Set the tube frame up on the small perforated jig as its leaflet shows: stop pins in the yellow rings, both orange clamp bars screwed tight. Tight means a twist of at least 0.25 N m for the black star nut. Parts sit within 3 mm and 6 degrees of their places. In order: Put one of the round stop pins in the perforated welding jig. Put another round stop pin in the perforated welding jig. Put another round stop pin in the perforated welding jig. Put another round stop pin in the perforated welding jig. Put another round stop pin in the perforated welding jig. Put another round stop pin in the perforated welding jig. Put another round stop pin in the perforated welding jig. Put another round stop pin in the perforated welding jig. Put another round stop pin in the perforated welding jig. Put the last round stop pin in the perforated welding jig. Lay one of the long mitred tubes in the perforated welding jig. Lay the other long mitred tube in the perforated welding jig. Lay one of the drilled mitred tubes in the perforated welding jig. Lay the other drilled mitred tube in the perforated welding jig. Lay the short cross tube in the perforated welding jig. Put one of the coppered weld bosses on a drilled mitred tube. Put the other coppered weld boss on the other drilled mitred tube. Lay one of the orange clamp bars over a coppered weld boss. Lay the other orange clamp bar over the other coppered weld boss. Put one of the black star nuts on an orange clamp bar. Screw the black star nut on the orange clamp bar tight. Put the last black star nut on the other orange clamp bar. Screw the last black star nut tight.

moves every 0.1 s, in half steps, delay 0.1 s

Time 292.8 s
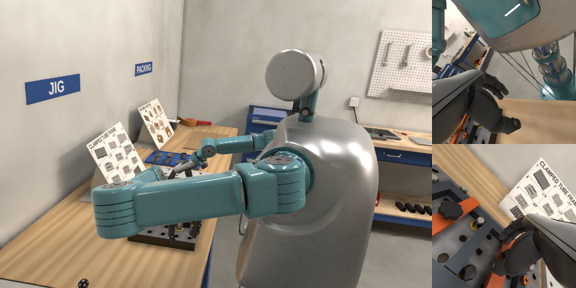C518 R477660579500600501401500511045t516517624i524577626m506577625e572596579 L490644465500600501418501442053t516488625i524420625m506419625e466579385

R509502570
R508502566m499494499
R484500546
R459500515m500499500
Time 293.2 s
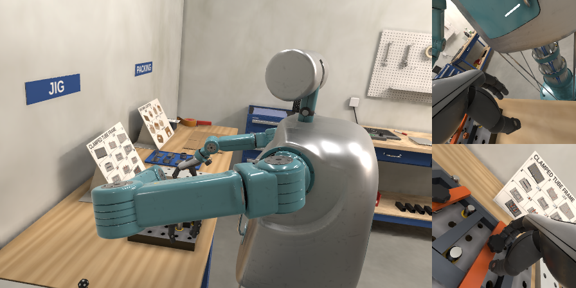C518 R479660591500600500401500511047t515517624i525581626m506578625e573594580 L490644465500600501418500442053t516488625i524420625m506419625e466579385

R464500474
R484500447m500501500
R493500436t501500500
R492500434
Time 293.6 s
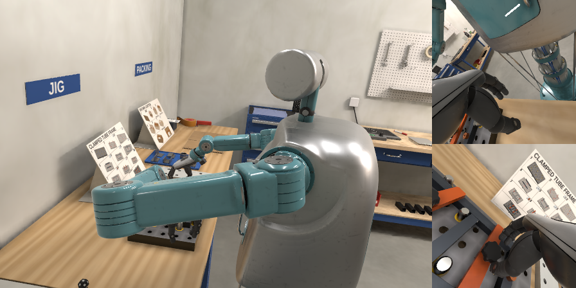C518 R474660588501600501401501511048t511514624i524577626m506577625e568596578 L490644465500600501418500442053t516488625i524420625m506419625e466579385

R517500455t505505500
R545502487t502502500
R537500527t500501500
R514500554t499500500
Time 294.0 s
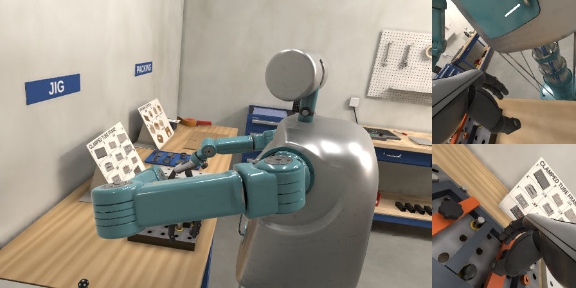C518 R478660579500600501401500511046t516517624i524577626m506577625e572596579 L490644465500600501418501442053t516488625i524420625m506419625e466579385

R508502569
R508502566m499494500
R484500546m500496500
R459500515i499495499m500499500e452504488
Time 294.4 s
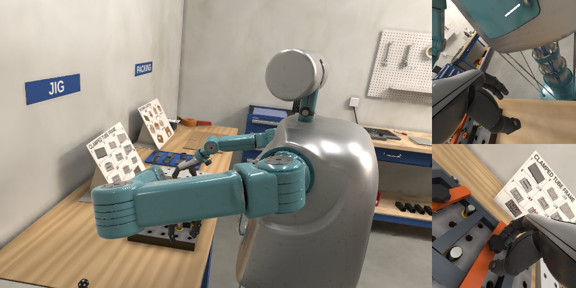C518 R479660591500600500401500511048t515517624i525581626m506578625e573594579 L490644465500600501418501442053t516488625i524420625m506419625e466579385

R464500474i499499500
R486500453m500501500
R501500464i500501500
Rt504502500
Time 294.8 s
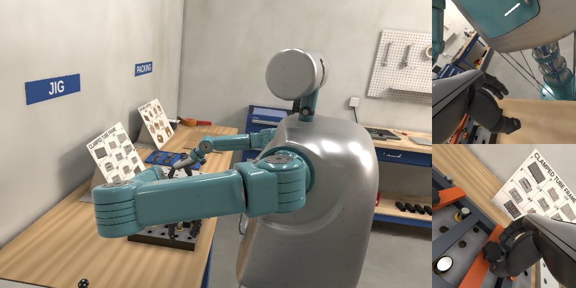C518 R474660589501600500401501511048t512514624i523577625m506577625e568595578 L490644465500600501418500442053t516488625i524420625m506419625e466579385

Rt504503500
Rt504504500
R496500491t504505500
R489500468t505506500
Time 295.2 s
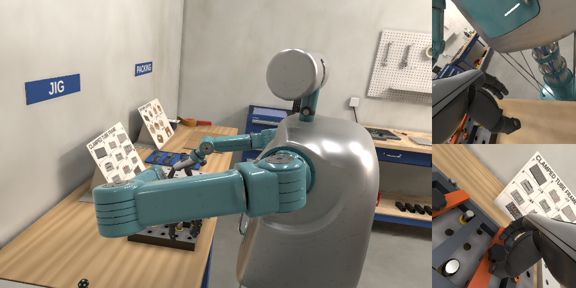C518 R474660587501600500401501511049t513513624i524577625m506577625e568595578 L490644465500600501418500442053t516488625i524420625m506419625e466579385

R489500451t505507500
R518500460
R545500487t500501500
R536500526t498498500
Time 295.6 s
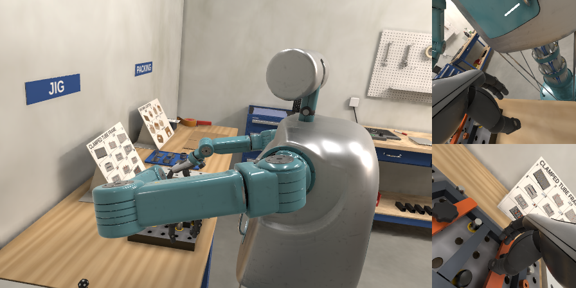C518 R473660580500600500401500511044t517518625i524577625m506577625e569596578 L490644465500600501418500442053t516488625i524420625m506419625e466579385

R514500554
R509502570t498498500
R509502567m499494499
R484502546
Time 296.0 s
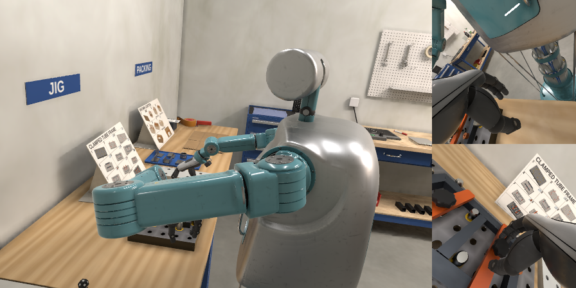C518 R479660587500600500401500511048t516517625i525580625m507580626e573594579 L490644465500600501418501442053t516488625i524420625m506419625e466579385

R458500513i499495500m500499500
R463500473i500499500m500501500
R484500447
R493500436e503500500
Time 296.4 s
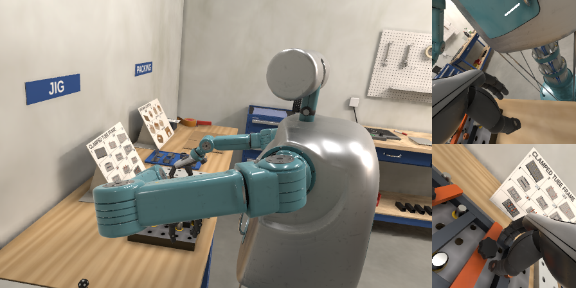C518 R474660591501600500401501511046t515516625i524577625m506577625e567595578 L490644465500600501418500442053t516488625i524420625m506419625e466579385

R493500436t504504500
R516498457
R545502487
R537500527
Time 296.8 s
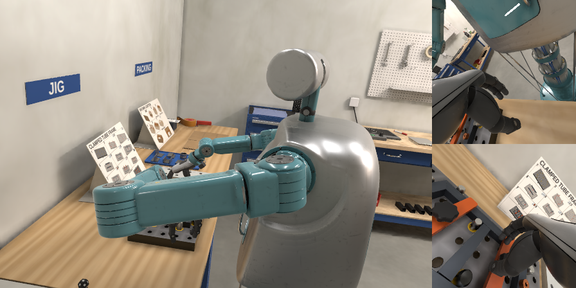C518 R474660579500600500401500511046t515516624i524577625m506578625e569596578 L490644465500600501418500442053t516488625i524420625m506419625e466579385

R514500554
R508502569
R510502565m499494499
R484502546
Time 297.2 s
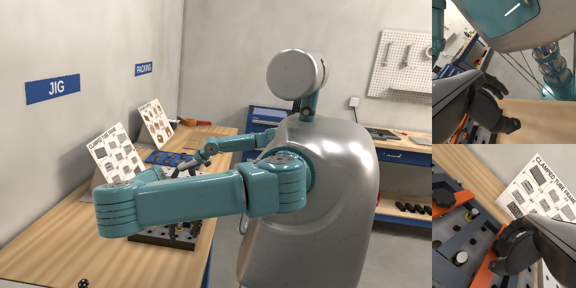C518 R479660587500600500401500511048t516517624i525580625m507580625e573594580 L490644465500600501418501442053t516488625i524420625m506419625e466579385

R457500516i499495500m500499500
R462498475
R484500447i499500500m500501500
R493500436i500501500
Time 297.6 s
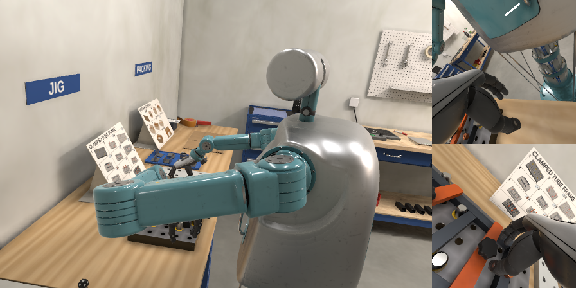C518 R474660592500600500401500511045t516517624i524577625m506577625e567595578 L490644465500600500418500442053t516488625i524420625m506419625e466579385

R492500434
R516500454t504505500
R544502486t501502500
R537500527
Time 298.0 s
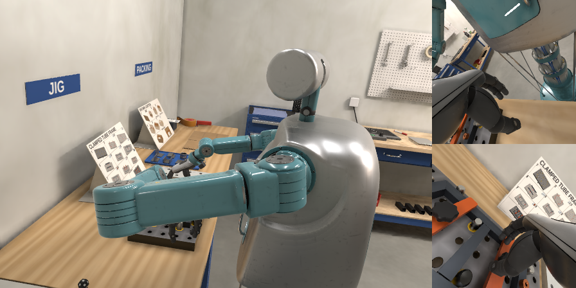C518 R474660579500600500401500511046t515516624i524577625m506577625e569596578 L490644465500600501418500442053t516488625i524420625m506419625e466579385

R515500555e506484508
R508502569
R508502566m499494500
R484500546i499496500
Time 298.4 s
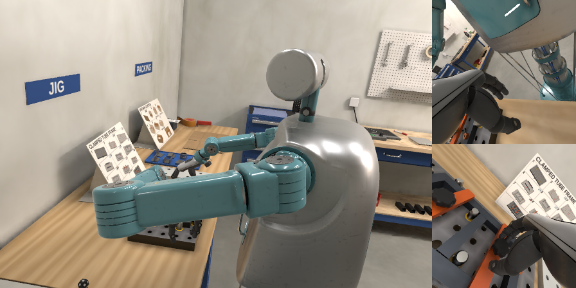C518 R479660587500600500401500511048t516517624i525581626m507580625e573593580 L490644465500600501418501442053t516488625i524420625m506419625e466579385

R459500515m500499500
R464500474
R484500447m500501500
R493500436
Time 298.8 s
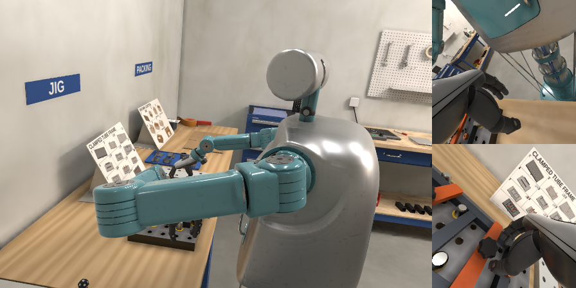C518 R474661591500600500401500511045t515516624i524577625m506577625e567595578 L490644465500600501418500442053t516488625i524420625m506419625e466579385

R493500436i500501500
R516500457t504505500
R542500487t501502500
R536500526
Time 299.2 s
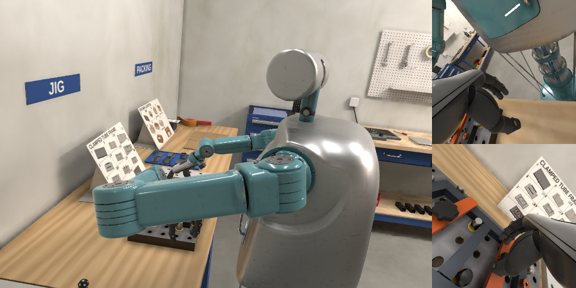C518 R474661580500600500401500511046t515516625i524577625m506577625e569596578 L490644465500600501418500442053t516488625i524420625m506419625e466579385

R516500553t499499500
R509502567
R508502566m499494499
R484502546i499496500
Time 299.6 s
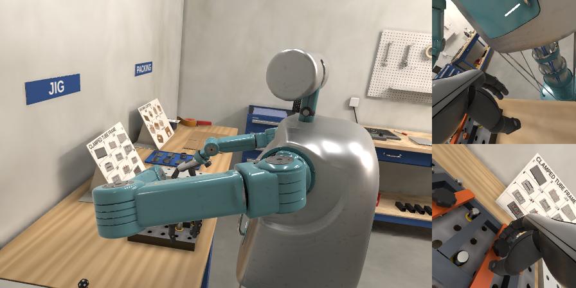C518 R479660586500600500401500511049t515517625i524579626m507582626e573594580 L490644465500600501418500442053t516488625i524420625m506419625e466579385

R457500516i499495500m500499500
R462500475i500499500e470502492
R486500453m500501500
R501500464
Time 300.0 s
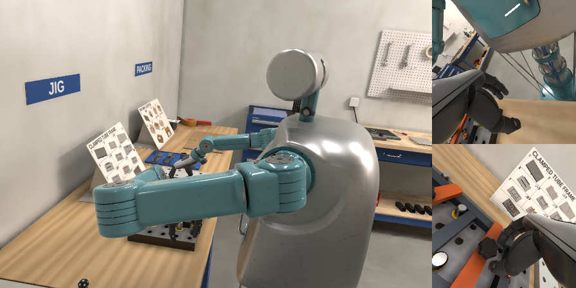C518 R474661591500600500401500511046t514516625i524577626m506577625e567594578 L490644465500600501418500442053t516488625i524420625m506419625e466579385

R501498484t504503500
Rt504504500
Rt504505500
R497500492t504506500
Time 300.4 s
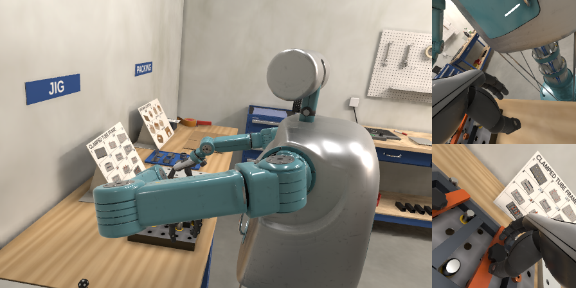C518 R474661587500600500401500511049t513513625i524577626m506577625e568594578 L490644465500600501418500442053t516488625i524420625m506419625e466579385

R489500468
R487500458t503507499
R504498492t502507499
R525500531t500501500
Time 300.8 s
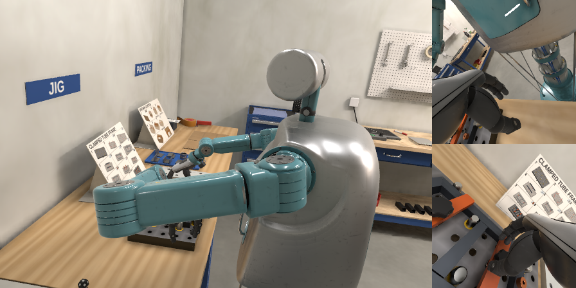C518 R473661582500600500401500511045t517517624i524577626m506577625e567595578 L490644465500600501418500442053t516488625i524420625m506419625e466579385

R525500534t498498500
Rt497498500
Rt498498500
hold
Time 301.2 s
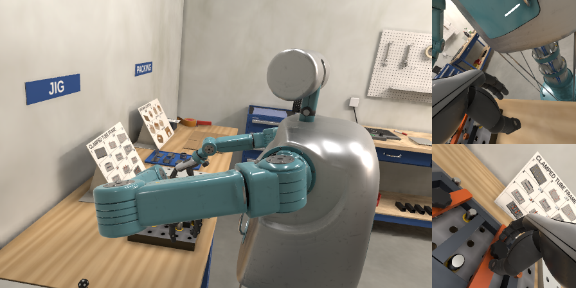C518 R477661586500600500401500511045t516517624i524577626m506577625e570594579 L490644465500600501418500442053t516488625i524420625m506419625e466579385

Rt500503500i500496500m500497500
Rt500505500i500494500m500495500
Ri500494500m500495500
Rt500504500i500494500m500495500
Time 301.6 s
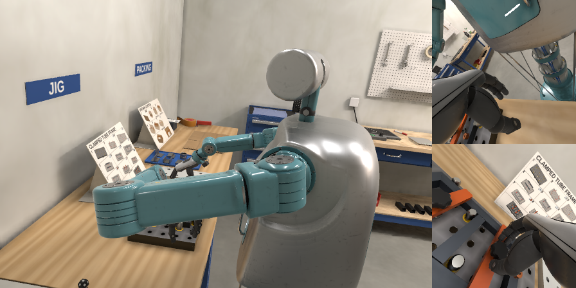C518 R477661586500600500401500511040t515519624i524574626m506575625e570594579 L490644465500600501418500442053t516488625i524420625m506419625e466579385

Rt500504500i500494500m500495500
Rt500499500i500499500m500498500
Rt501511498i499494498m500495498
Rt502523494i498488497m499490496
R500500500500504500500t503531490i498484495m499486494
R500500500500518500500
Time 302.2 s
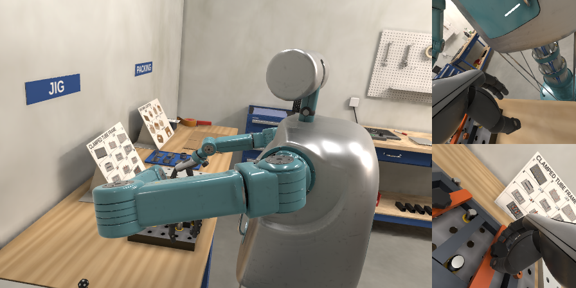C518 R476661586500600500401500511032t515522624i524569625m506570625e570594579 L490644465500600501418500442053t516488625i524420625m506419625e466579385

R500500500500532500500t503530490i498483495m500485495
R500500500500538500500
R501500502500540500500t503530490
R500500500500540500500
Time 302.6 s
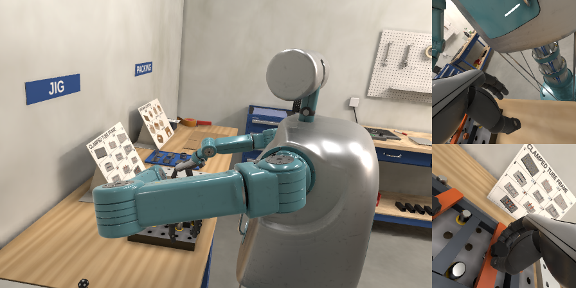C518 R476661586500600500404500527031t515523624i524569625m506570625e570595579 L490644465500600501418500442053t516488625i524420625m506419625e466579385

R500500500500540500500
R500500500500540500500
R500500500500540500500
R500500500500538500500
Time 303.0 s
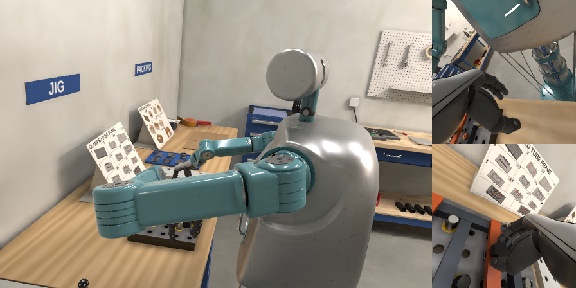C518 R476661586500600500418500557031t515523624i524568625m507570625e568598577 L490644465500600501418500442053t516488625i524420625m506419625e466579385

R500500500500538500500e481508491
R500500500500540500500
R500500500500540500500
R502500499500540500500
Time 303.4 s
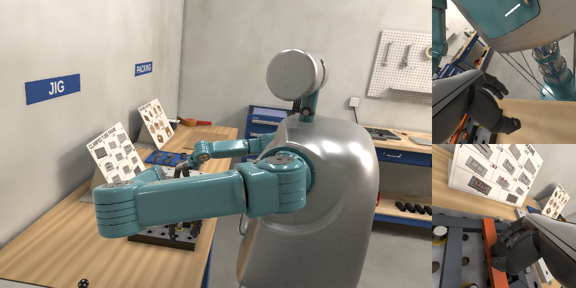C518 R476661586500600500437500578031t515523624i524568625m507570625e564601575 L490644465500600501418500442053t516488625i524420625m506419625e466579385

R502500499500540500500
R500500500502540499500
R500500500502538499500
R502500499500538500500
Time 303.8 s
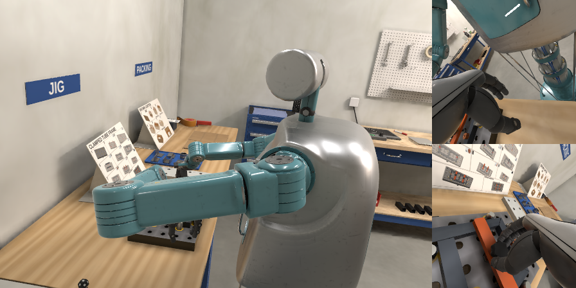C518 R476661586500600500463500593031t515523624i524568625m507570625e559604571 L490644465500600501418500442053t516488625i524420625m506419625e466579385

R502500499500540500500
R500500500500540500500
R500500500500536500500
R502500499500522500500
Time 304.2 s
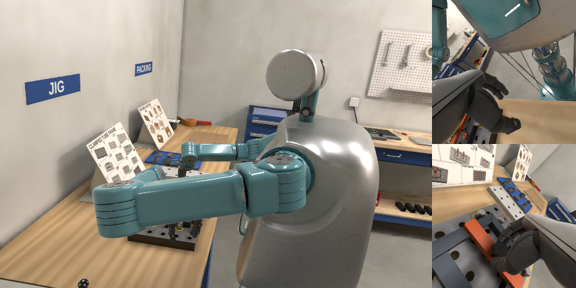C518 R476661586500600500491500600031t515523624i524568625m507570625e552606566 L490644465500600500418500442053t516488625i524420625m506419625e466579385

Re492494499
Rt505530490
hold
Rt503522494i498488497m499489496
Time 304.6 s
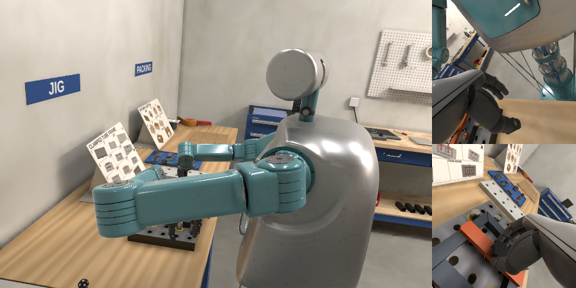C518 R476661586500600500501500600031t515523624i524569625m507570625e549605565 L490644465500600501418500442053t516488625i524420625m506419625e466578385

Rt500506499i499496499m500497499
Rt499499500i500501500m500501500
Rt499499500i500501500m500501500
Rt499498500i500501500m500502500
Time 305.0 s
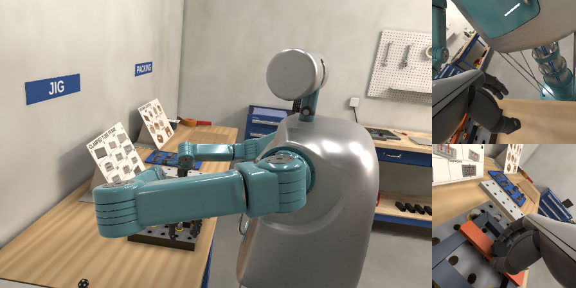C518 R477661586500600500501500600034t516522624i524570626m506571625e550605565 L490644465500600501418500442053t516488625i524420625m506419625e466579385

R500500500t499498500i500502500m500502500
Rt499494500i500506500m500506500
Rt500495500i499507500
Rt500497500i499504500m500503500
hold
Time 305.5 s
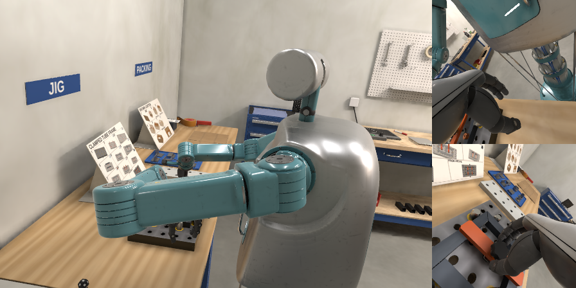C518 R477661586500600500501500600045t515516624i524576626m506577625e550605565 L490644465500600501418500442053t516488625i524420625m506419625e466579385

R495500496500496500500
R472498481500486500500
R460498472499478498500t500501500
R496498488499474498500
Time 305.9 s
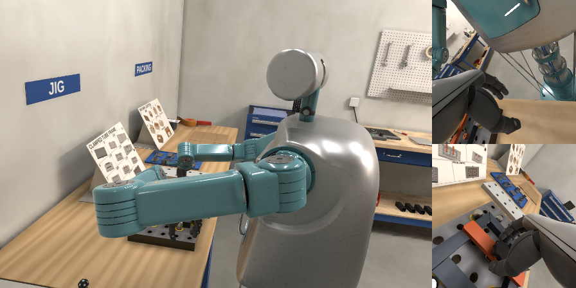C518 R474661585500600500497500600047t515516624i524578626m506578626e548605564 L490644465500600501418500442053t516488625i524420625m506419625e466579385

R542500504500472500500m500497499
R570500511500472500500m500495499
R567500513500472500500m499494499
R531502537499472498500i499496499
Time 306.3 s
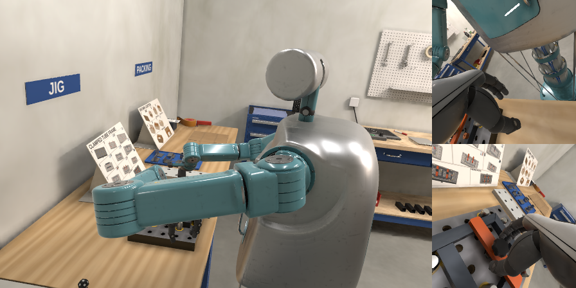C518 R479660584500600500477500597049t515517624i525581626m507579625e557605570 L490644465500600501418500442053t516488625i524420625m506419625e466579385

R491500549500472500500i500496499m499500500
R460500524498472501500m500501500
R448500486500472500500
R442500468500472500500i500501500
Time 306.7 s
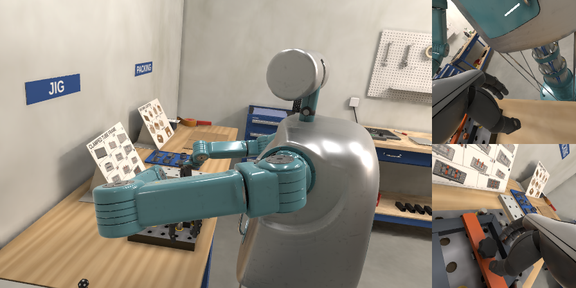C518 R479661591500600500457500590045t515517624i524577625m506577625e563602573 L490644465500600501418500442053t516488625i524420625m506419625e466579385

R444498464501472502500t504503500e467496489
R483498456500472500500t504505500
R526500457500472500500t502502500
R549500492498472501500
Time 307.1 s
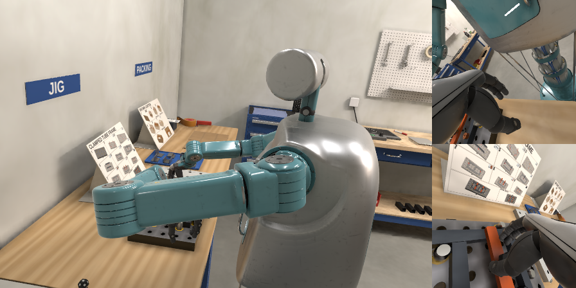C518 R470660583501600500439500579046t515516624i524577625m506577625e558602572 L490644465500600501418500442053t516488625i524420625m506419625e466578385

R548500532498472501500t499500500
R550502552500474500500t499500500
R545502552500472500500m499494499
R506500550500472497500i499496500
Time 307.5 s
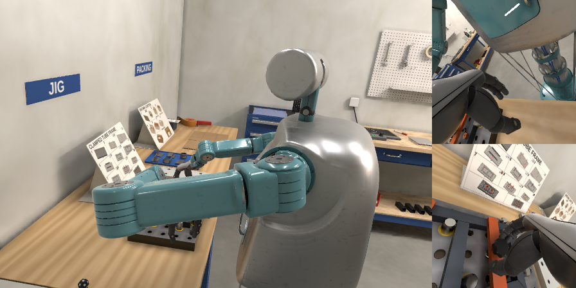C518 R478660585500600500425500566048t515517624i524579625m507581626e570598577 L490644465500600501418500442053t516488625i524420625m506419625e466579385

R464500536499474498500i499494500m500499500
R452500495500474500500i500498500m500501500
R466502456500472500500
R474500440500472500500i500501500
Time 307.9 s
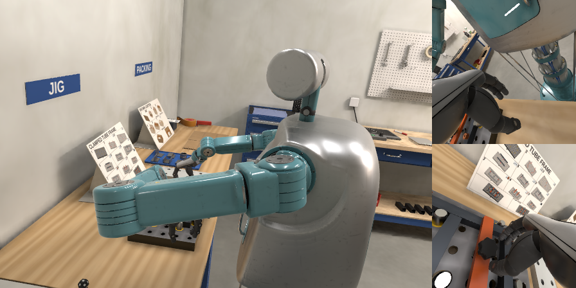C518 R476661592501600500412501548045t515516624i524576625m506577625e569596578 L490644465500600501418500442053t516488625i524420625m506419625e466579385

R477496438500472503500t505502500
R510498456500472503500t505504500
R546502479500472500500t502502500
R544500520499472498500t500501500
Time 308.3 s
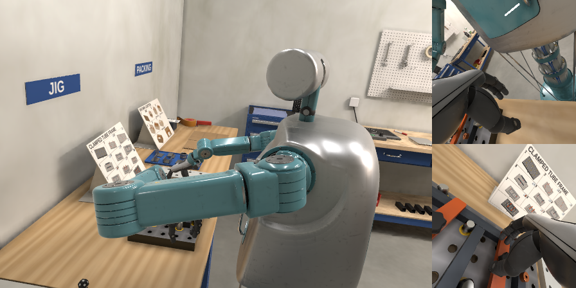C518 R473660580500600501404500528046t516516624i524577625m506577625e568597577 L490644465500600501418500442053t516488625i524420625m506419625e466579385

R522500554499474498500t499500500
R512500571500486500500e501478509
R511502566500496500500m499494499
R485500548m500496500
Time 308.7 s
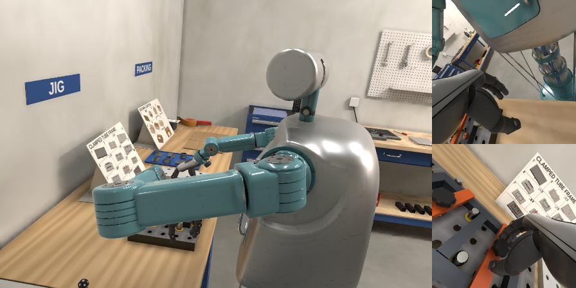C518 R479660587500600500401500511048t515517624i525580625m507580625e572593580 L490644465500600501418500442053t516488625i524420625m506419625e466578385

R457500516i499495500m500499500
R462500475i500498500
R486500446i500499500m500501500
R495500435i500501500
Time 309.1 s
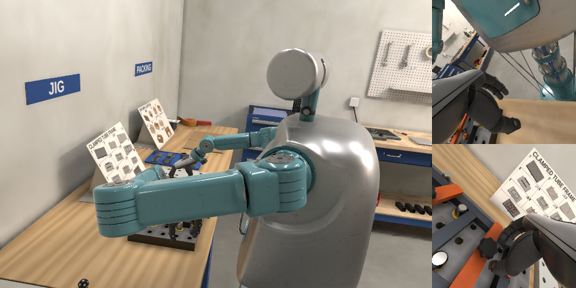C518 R474661591500600500401500511045t515516624i524577625m506577625e566594578 L490644465500600501418500442053t516488625i524420625m506419625e466578385

R489498441
R503498488t505505500
R525502531t502503500
R525502534t500501500
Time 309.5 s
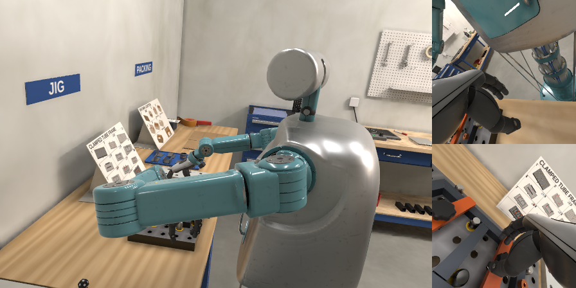C518 R473660581500600501401500511047t515515624i524577625m506577625e567594578 L490644465500600501418500442053t516488625i524420625m506419625e466578385

R511500515t499500500
hold
hold
hold
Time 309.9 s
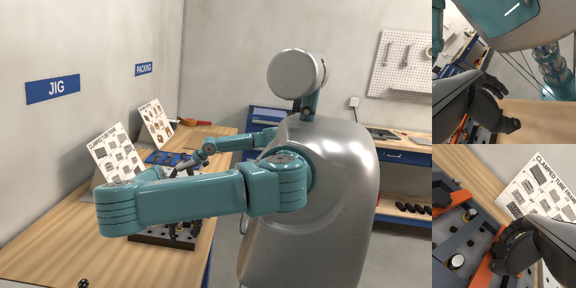C518 R477661586500600500401500511045t516517624i524577625m506577625e570593579 L490644465500600501418500442053t516488625i524420625m506419625e466578385

hold
Rt500505500i500495500m500496500
hold
Ri500495500m500495500
